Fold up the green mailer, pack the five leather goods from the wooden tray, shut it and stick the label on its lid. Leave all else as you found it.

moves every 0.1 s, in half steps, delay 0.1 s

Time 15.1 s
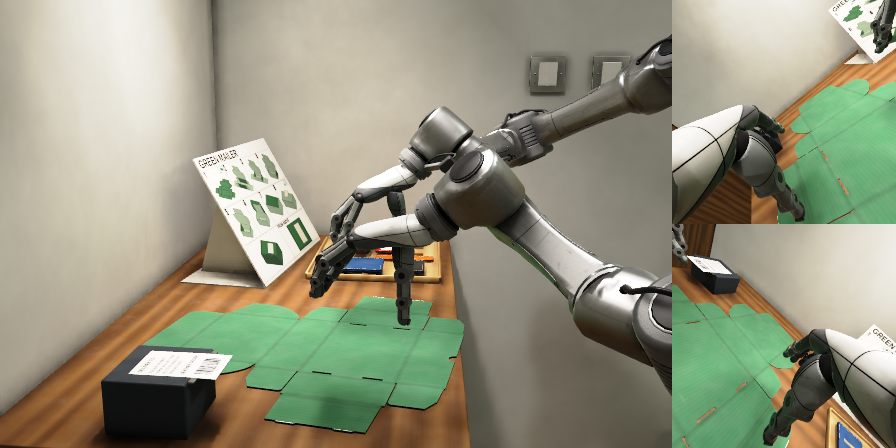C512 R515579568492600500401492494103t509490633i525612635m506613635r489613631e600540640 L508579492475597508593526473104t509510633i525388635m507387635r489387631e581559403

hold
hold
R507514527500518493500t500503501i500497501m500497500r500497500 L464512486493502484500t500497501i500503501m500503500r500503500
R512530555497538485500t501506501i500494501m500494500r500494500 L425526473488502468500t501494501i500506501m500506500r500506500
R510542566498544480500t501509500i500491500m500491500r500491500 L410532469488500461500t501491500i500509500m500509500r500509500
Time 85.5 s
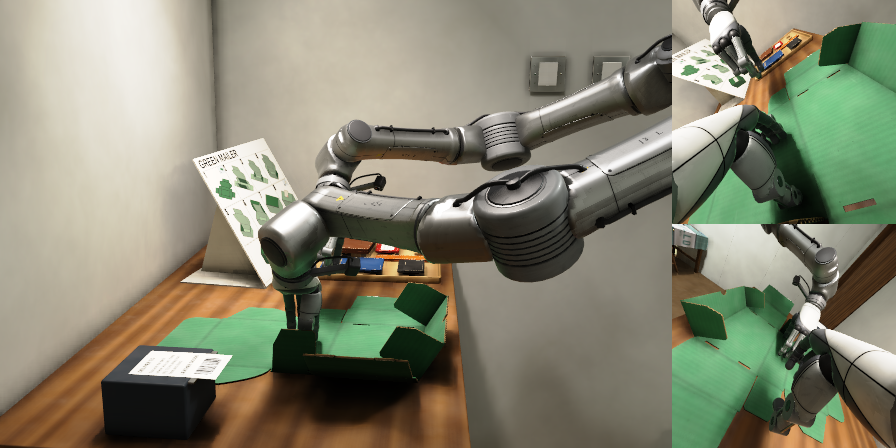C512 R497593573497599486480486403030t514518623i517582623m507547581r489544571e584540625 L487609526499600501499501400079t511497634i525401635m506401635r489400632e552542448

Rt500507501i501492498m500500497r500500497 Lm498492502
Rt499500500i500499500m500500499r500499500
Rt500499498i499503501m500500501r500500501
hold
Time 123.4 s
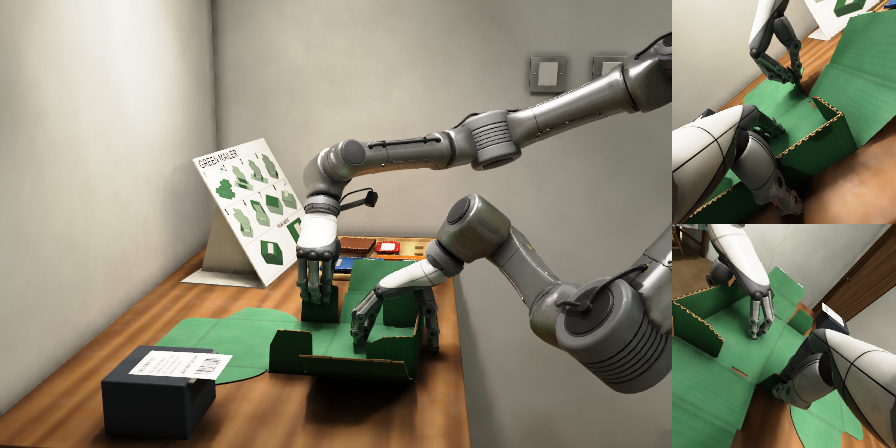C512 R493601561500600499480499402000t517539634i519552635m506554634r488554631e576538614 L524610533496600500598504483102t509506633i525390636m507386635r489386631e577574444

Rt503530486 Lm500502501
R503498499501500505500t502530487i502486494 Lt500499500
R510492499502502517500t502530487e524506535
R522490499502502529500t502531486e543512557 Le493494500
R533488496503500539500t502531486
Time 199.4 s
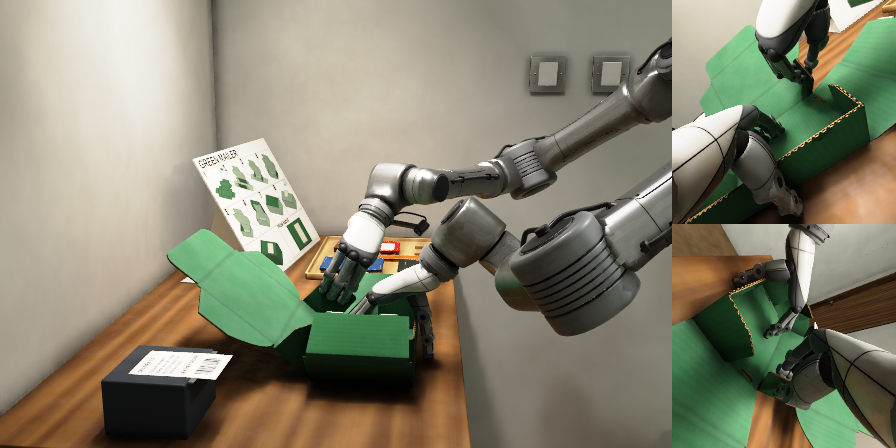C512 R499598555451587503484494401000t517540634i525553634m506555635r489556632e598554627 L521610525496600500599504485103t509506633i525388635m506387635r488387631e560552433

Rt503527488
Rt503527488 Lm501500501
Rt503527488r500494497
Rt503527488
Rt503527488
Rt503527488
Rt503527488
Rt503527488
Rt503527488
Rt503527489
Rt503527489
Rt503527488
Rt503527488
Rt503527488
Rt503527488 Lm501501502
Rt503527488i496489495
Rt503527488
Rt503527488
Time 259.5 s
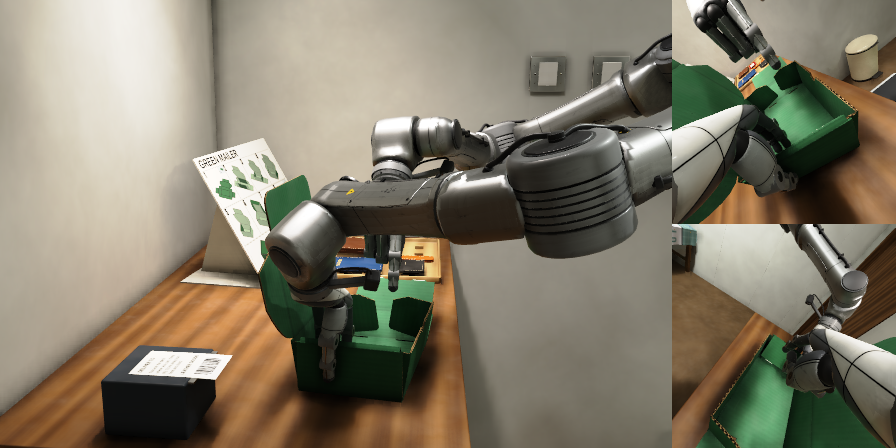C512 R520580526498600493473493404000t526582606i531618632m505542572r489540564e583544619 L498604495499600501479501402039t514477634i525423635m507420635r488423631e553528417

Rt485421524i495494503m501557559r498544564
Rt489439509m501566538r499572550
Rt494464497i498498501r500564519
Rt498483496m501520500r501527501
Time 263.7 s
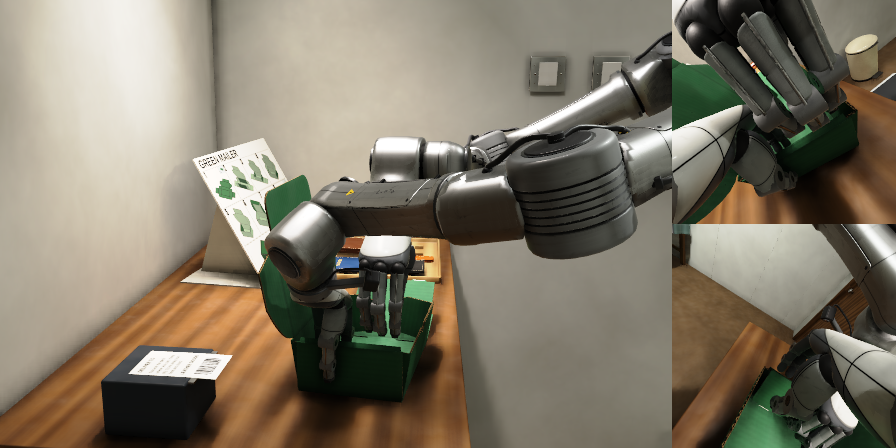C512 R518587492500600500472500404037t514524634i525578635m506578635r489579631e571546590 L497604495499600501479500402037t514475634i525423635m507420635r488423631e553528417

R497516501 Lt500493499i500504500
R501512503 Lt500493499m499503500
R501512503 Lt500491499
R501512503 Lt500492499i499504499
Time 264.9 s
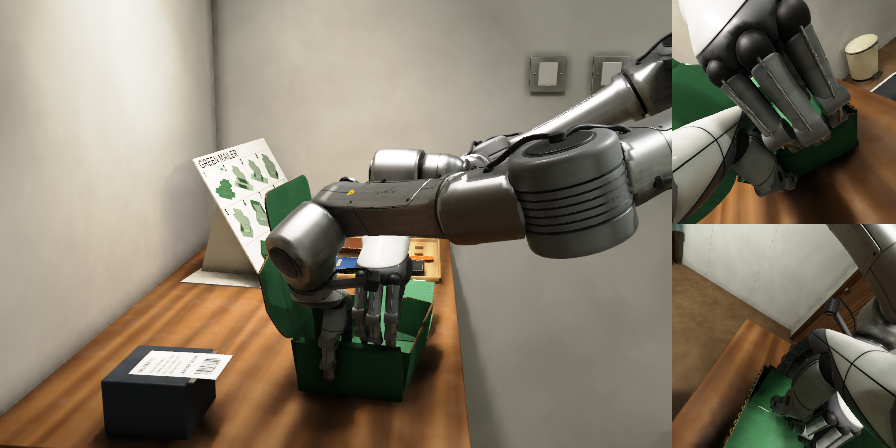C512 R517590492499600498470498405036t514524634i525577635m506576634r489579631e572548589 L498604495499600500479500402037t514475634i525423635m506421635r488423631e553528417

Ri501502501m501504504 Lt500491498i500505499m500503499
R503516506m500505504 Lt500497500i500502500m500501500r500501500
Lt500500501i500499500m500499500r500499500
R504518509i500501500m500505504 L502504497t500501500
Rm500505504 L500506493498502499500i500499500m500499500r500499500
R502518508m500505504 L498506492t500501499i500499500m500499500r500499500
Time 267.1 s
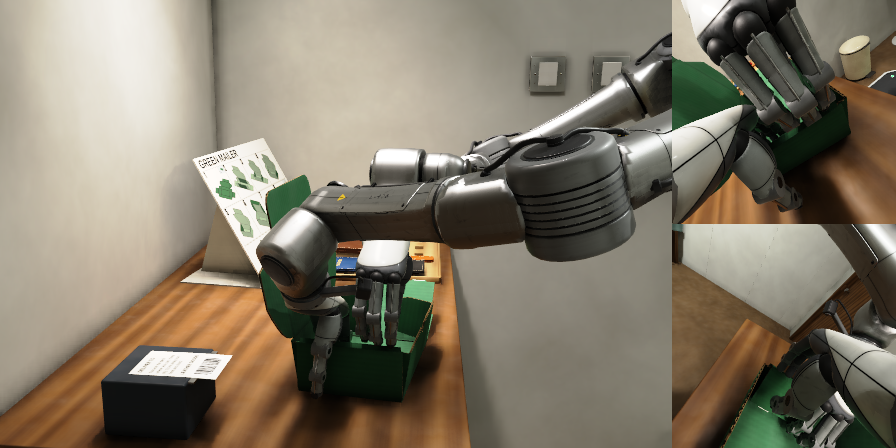C512 R517590492498600498470498405038t514524634i525578635m507578635r489579631e572548589 L496606491500600500476500403086t510500634i525398635m506397635r489397631e553529418

Ri499499501m499506504 Lt500498500i500502500m500501500r500501500
Lt501495500i500505500m500500499r500505500
Lt501495500i500505500
Rm500506503 Lt501495500i499500500r500505500
Ri500499499 Lt501495500i500499500m500499500r500501500
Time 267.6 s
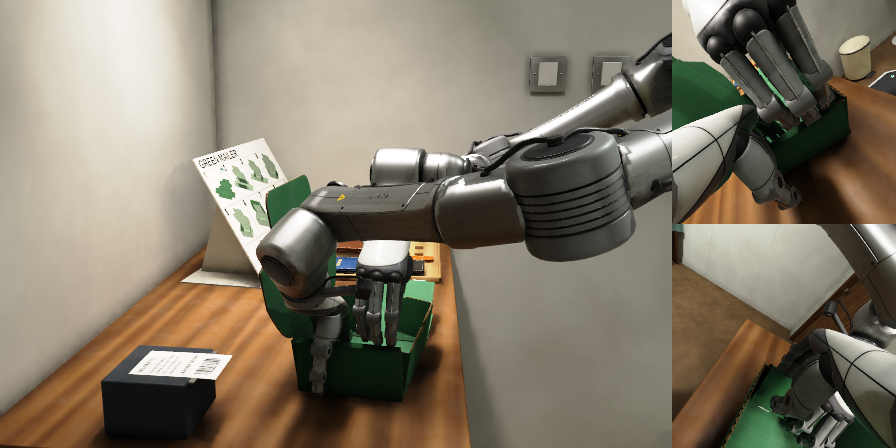C512 R517590492498600498470497405037t514524634i524578636m506578636r489579631e572548590 L496606491500600500476500403081t511496634i525400635m506398635r489401631e553529418

Lt501495500
Lt501495500
L500500500t501495500
Rm500506503 Lt501496500r500501500
Lt501496500
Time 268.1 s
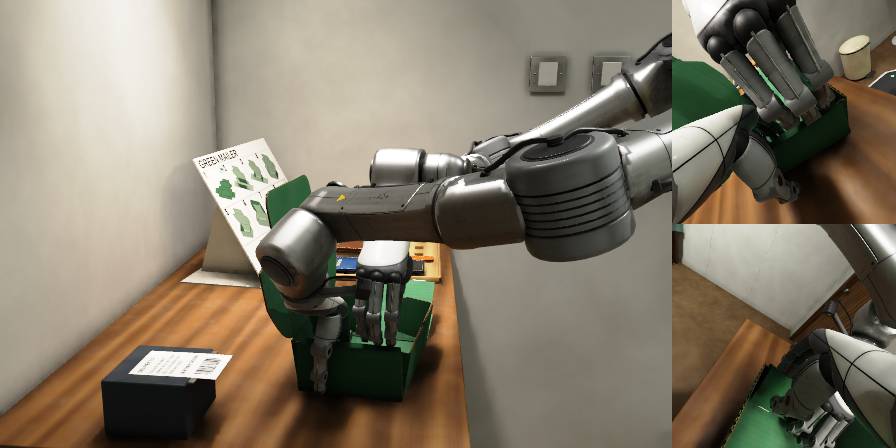C512 R517590492498600498470497405037t514524634i524578635m506578635r489579631e572548590 L496606491500600500476500403074t512488634i525399635m506397635r489401631e553529418

hold
Lt500497500r500501500
Ri501499500 Lt500497500
hold
Lt500498500
Lt500498500
hold
Rm501506503
Ri500498500 Lt500499500
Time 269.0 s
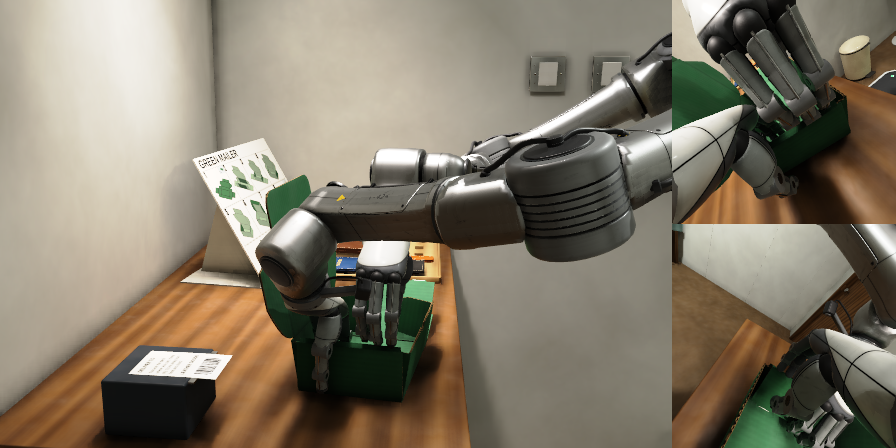C512 R517590492498600498470497405037t514524634i526578635m507578635r489579631e572548590 L496606491500600500476500403067t513481634i525399635m506397635r489401631e553529418

Ri499498500
hold
Lt500499500
hold
Lt499501500i500503500m500501500
Rm500506503 Lt500496500i500506501m500503501
Lt500496500
Lt500495499i499506500m500503500r500502500
Rm500505503 Lt500495499i499506500m500503499
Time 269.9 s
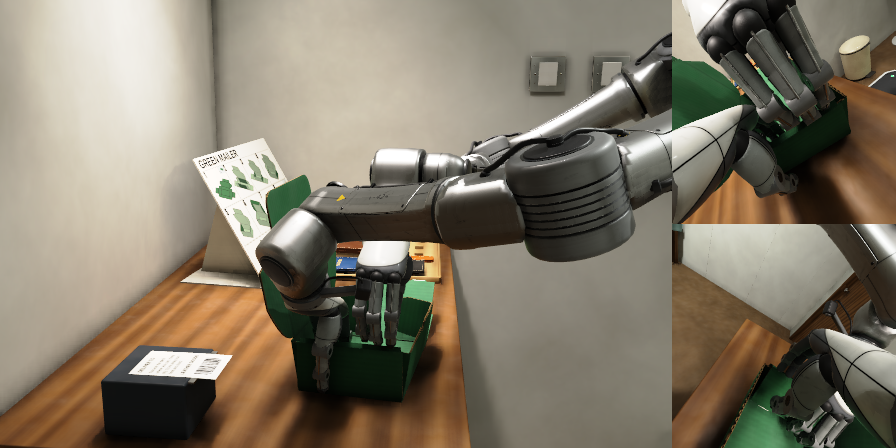C512 R517590492498600498470497405038t514524634i525578636m506578635r489579631e572548590 L496606491500600500476500403062t514478634i525401636m506399636r489401631e553529419

Lt500495499i499507500m500504499r500502500
Lt500495499i500508500m500504500r500502500
Lt499496499m500504500r500502500
Ri500497500 Lt499498500i500507500r500502500
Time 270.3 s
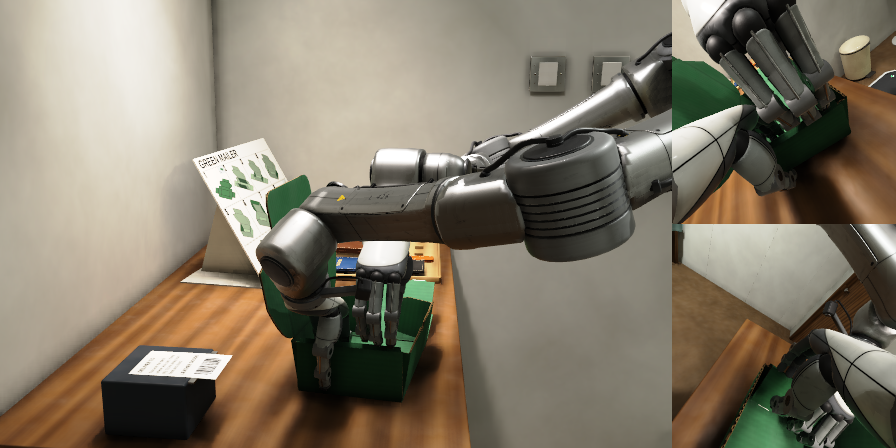C512 R517590492498600498470497405038t514524634i525578636m506578635r489579631e572548590 L496606492500600500476500403053t515472633i525403635m506402635r489403631e553529419

Lt499501501i500505500
Li500505500m500502500r500501500
Lt499500500i500506500m500503500r500501500
Ri500497499 Lt499499500
Lt499499500r500501500
Lt499499500i499506500r500501500
Lt499499500
Lm500503500r500501500
hold
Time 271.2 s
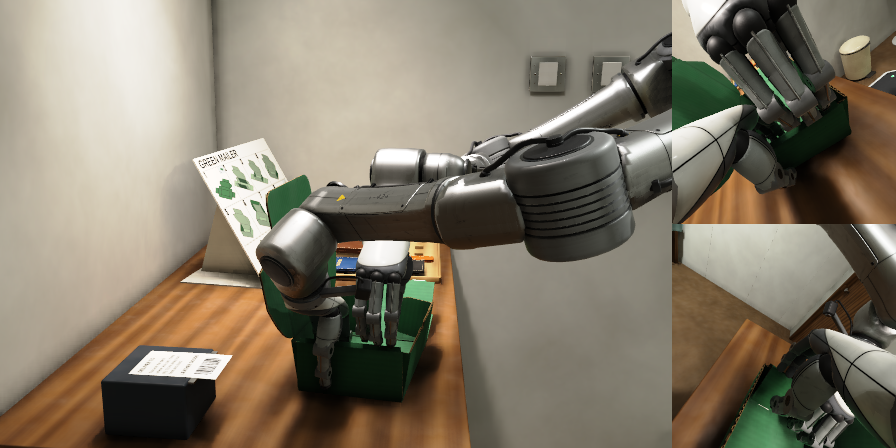C512 R517590492498600498470497405037t514524634i525578635m506578635r489579631e572548589 L496606492500600500476500403049t515470633i525406635m506405635r489406631e553529419

Lt499499499i500506500r500501500
Lt499499499r500501500
Lt499499500
Lt499500500r500501500
Lt499500500
Lt499500500
Lt499500500r500501500
Lt499500500
Lt499500500
Lt499500500
Rm501506502 Lt499500500r500501500
Lt499500500
Ri499497500 Lt499500500r500501500
Lt499499500m500502500r500501500
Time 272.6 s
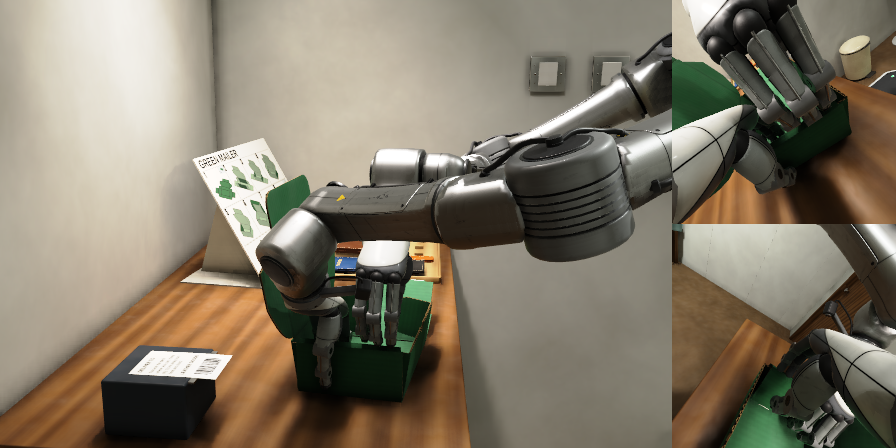C512 R517590492498600498470497405038t514524634i525578635m507578635r489579631e572548589 L496606492500600500476500403047t515470633i525407635m506405635r489407631e553529419

Rm500505503 Lt499499500r500501500
Lt499499500i500506500m500502500r500501500
Lt499499500r500501500
Lt499499500m500502500
Lt499499500m500502500r500501500
Lt499500500
Lt499500500i500506500m500503500r500501500
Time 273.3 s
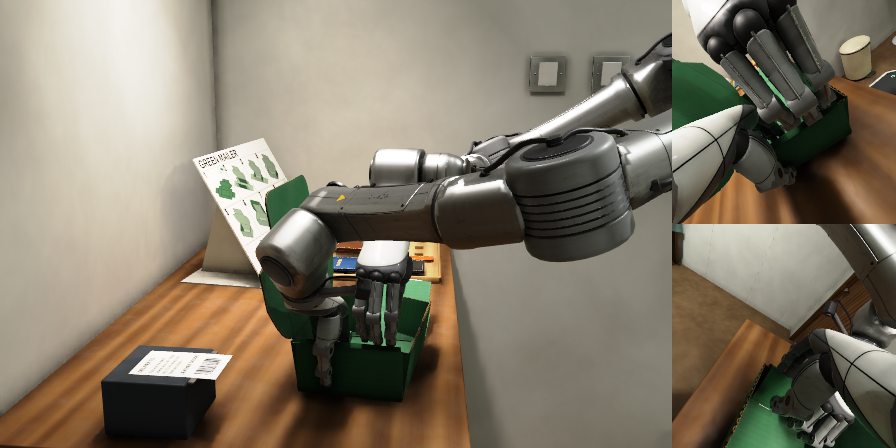C512 R517590492499600498470497405038t514524634i525578636m506578635r489579631e572548589 L496606492500600500476500403045t516468633i525408635m506406635r489409631e553529419

Ri500496500 Lt499500500
Rm501504503 Lt499499500r500501500
Lt499499500r500501500
Lt499499500
Lt499499500i499506500r500501500
Lt499499500m500503500
Ri499497499m500504502 Lt499499500
Lt499500500i500506500r500501500
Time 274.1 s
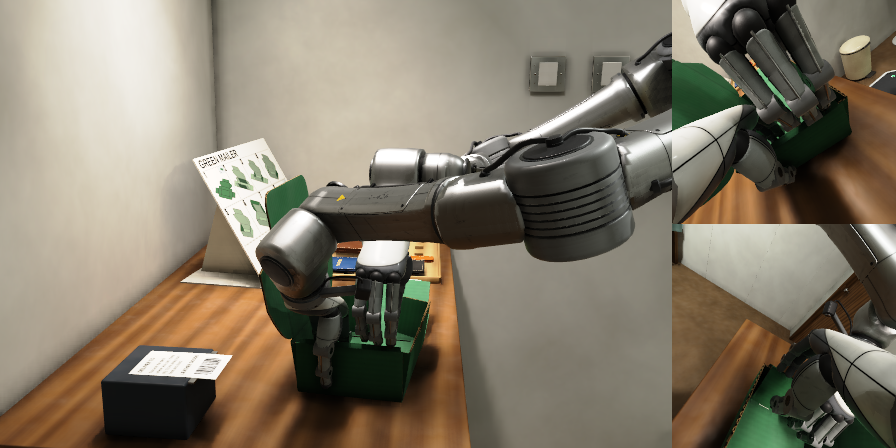C512 R517590492498600498470497405037t514524634i525577636m507578636r489579631e572548589 L496606492500600500476500403042t516467633i525409635m506408635r489410631e553529419

Lt499500500
Lt499500500r500501500
Rm500504503 Lt499500500
Lt499500500
Lr500501500
hold
hold
hold
hold
hold
Rm500503503
hold
hold
hold
hold
Ri500497500
hold
Lr500501500
Ri500497499
hold
hold
hold
hold
hold
hold
Ri500498500
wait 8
Rm500504502
hold
hold
Ri500498500
Lt499499500i500506500
Lt499499500m500503500r500501500
Ri500498500m500503502
Lt500496501i500507500m500507500r500513500
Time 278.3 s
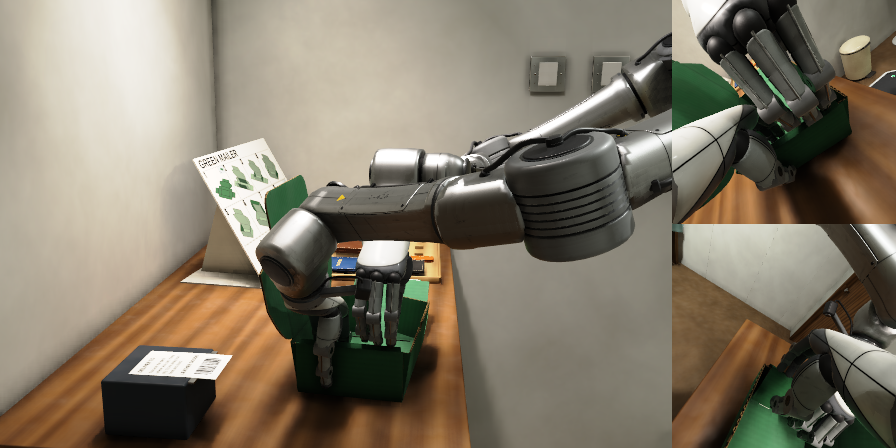C512 R517590492499600498470497405037t514524634i525578635m507578635r489579631e572548589 L496606492500600500476500403041t516466634i525410635m506409636r489411631e553529419

Li500513500m500513500r499509502
Lt501494500m500511500r499508503
Lt502489498r498508502
Rm499502502 Lt503483496r499509501
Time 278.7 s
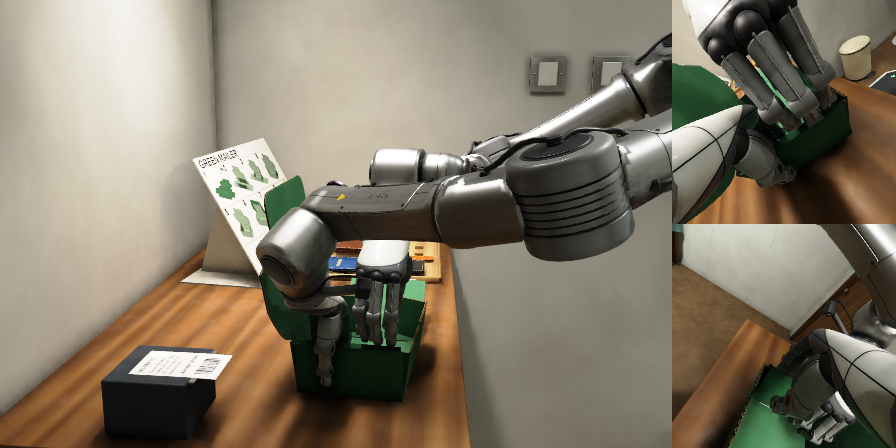C512 R517590492499600498470497405038t514524634i525578635m507579635r489579631e572548589 L496606492500600500476500403035t516467635i525416636m506415637r488418634e553529419

Lt503482495m500505499r500511500
Lt503483495
Rm500502502 Lt503485495r500511499
hold
L501502498
hold
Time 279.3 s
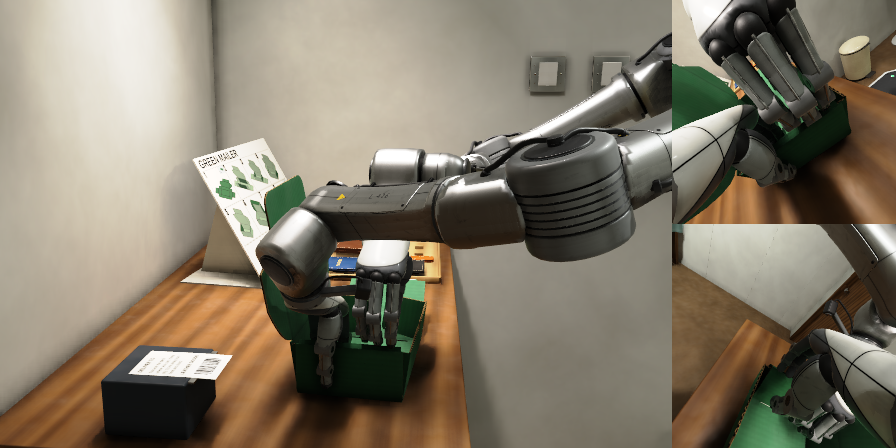C512 R517590492499600498470497405037t514524634i525577635m506577635r489579631e572548589 L496605492499600500475500403033t516466635i525417636m506416637r487419636e553529418

hold
Lt501495499i500513499m500513499r502508497
Lt501493498i500511500m500512499r502511497
Rm500503502 Lt502489497
Lt503485496m501508499
Ri500498500 Lt503482495
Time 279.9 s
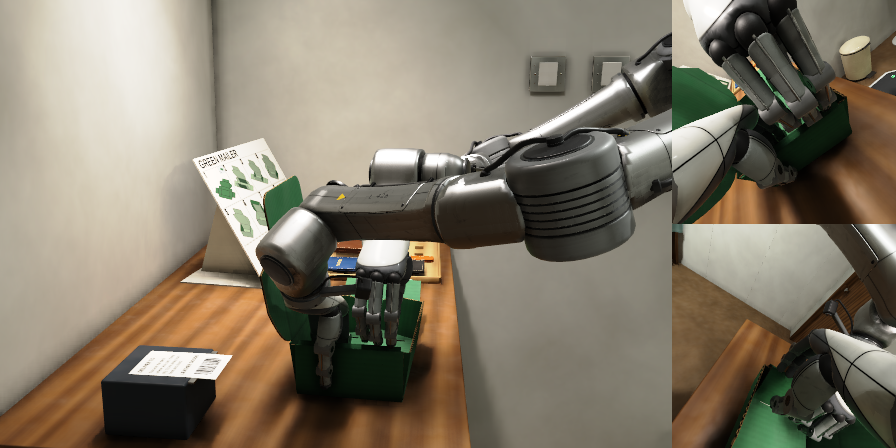C512 R517590492499600498470497405037t514524634i525578635m506578636r489579631e572548589 L496605492499600500476500403032t515469635i525420637m506421637r488423634e553529418

Lt504479494i500508499
Lt505476493r501507498
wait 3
Lt501493498i499514498m499513497r499514497
Lt502490497m499514497
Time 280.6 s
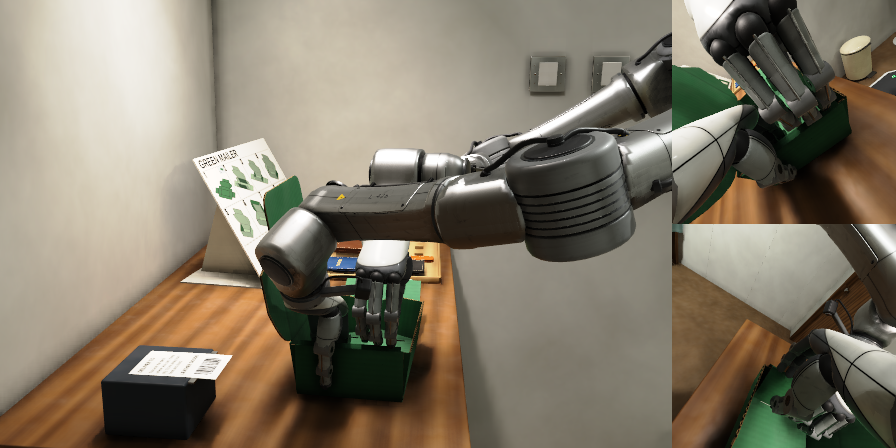C512 R517590492499600498470497405037t514524634i525578635m506577636r489579631e572548589 L496605491500600500476500403031t516467635i526420637m507420638r489423634e553529418

Rm501503501 Lt503485496
Lt504479495m500510498r501509498
Lt505474493m500510498
Ri499497500 Lt506470492
Lt506467490m500511497
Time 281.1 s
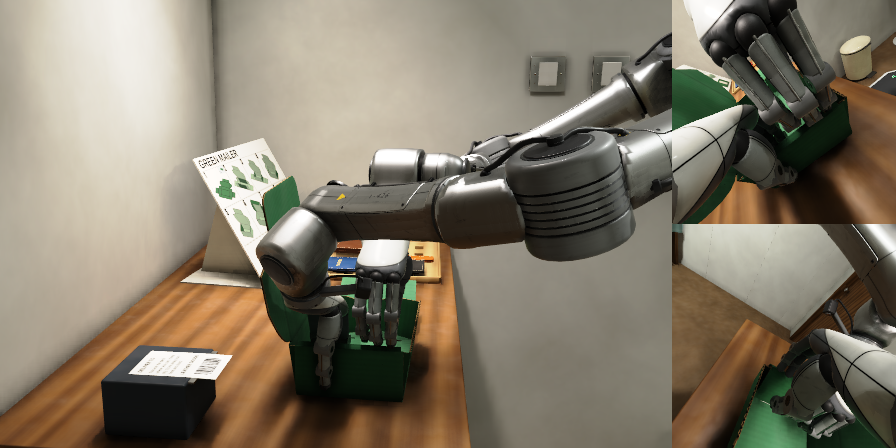C512 R517590492499600498470497405038t514524634i525578635m507578636r489579631e572548589 L496605492500600500476500403030t515470636i526423637m506424638r489427634e553529418

Rm500503501
hold
Rm500503501
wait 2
R502514504
R502510504
R501506503
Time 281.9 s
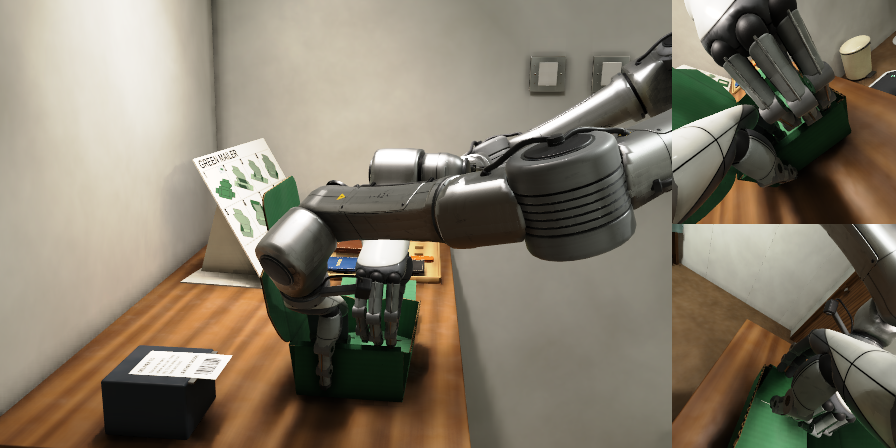C512 R517590492499600498470498405037t514524634i525578635m506578635r489579631e572548589 L496605491499600500476500403029t515468636i526422637m506423638r489426634e553529418

R502504501i500497500
R502502501
hold
hold
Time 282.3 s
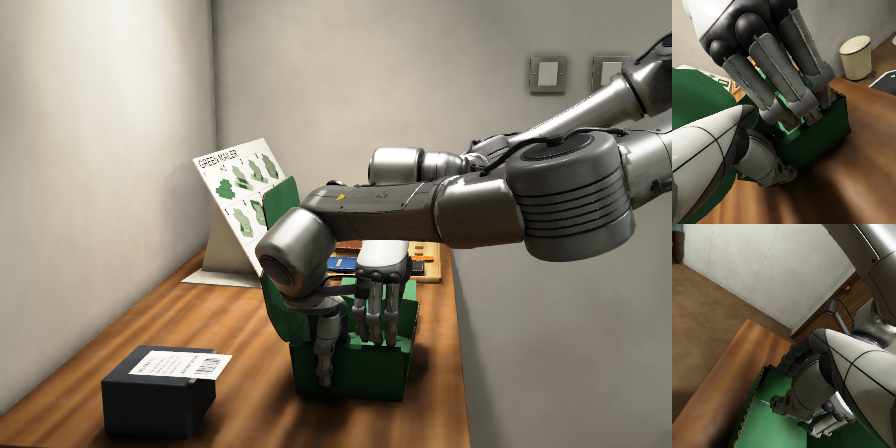C512 R517590492500600499470499405037t514524634i525577636m507578636r489579631e572548589 L496605491500600500476500403029t515468636i526422637m506423638r489426634e553529418

R503466515502500501500t499496500i499501499m500507500r500503500
R502434533502498504500t499493500i499506499m500511500r500507500
R498438556503496511500t498490500i500511500m500509499r500510500
R492464578504494516500t498490500i501512500m500507499r500510500
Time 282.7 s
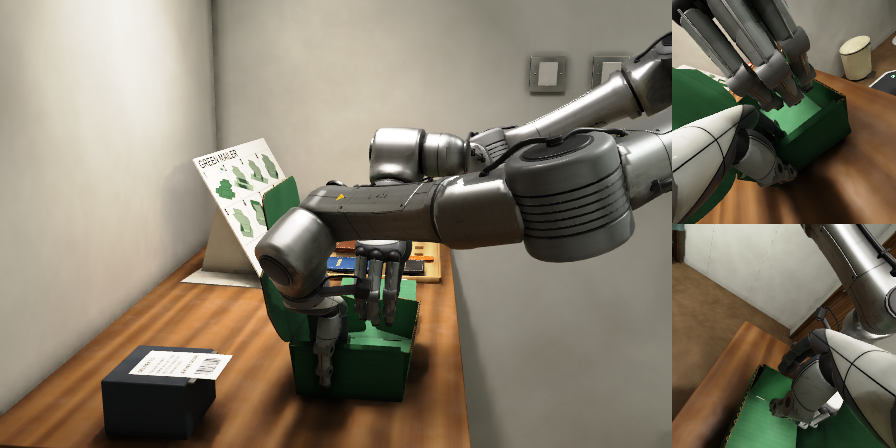C512 R516582497497600500471499404048t513519634i524581635m507587636r489584631e571545592 L496605491500600500476500403029t515468636i526422637m506423638r489426634e553528418

R488484590505492519500m500503500
R487494591506490522500i500504500
R487500591506492522500t500499500
R482504591501494522500
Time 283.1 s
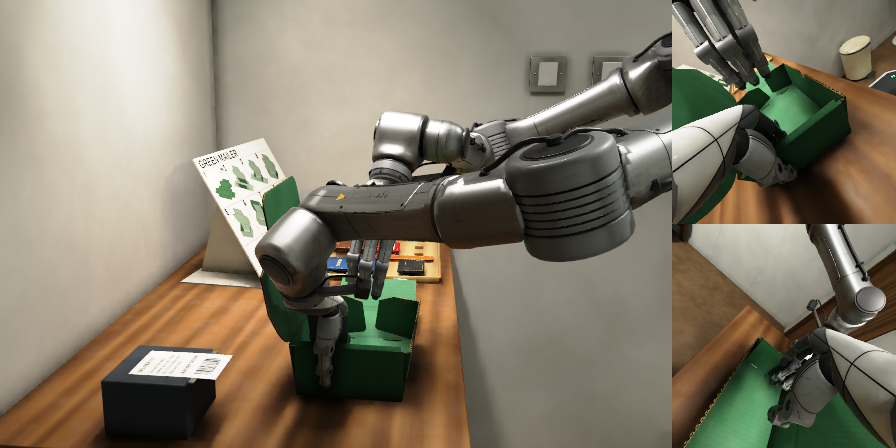C512 R513578516481598503477499403064t512511634i525591635m507591635r489592631e575542607 L496605491500600500476500403029t515468636i526422637m506423638r489426634e553528418

R478512591498494520500
R477516588496494519500
R475522587494496518500
R476522581493498517500
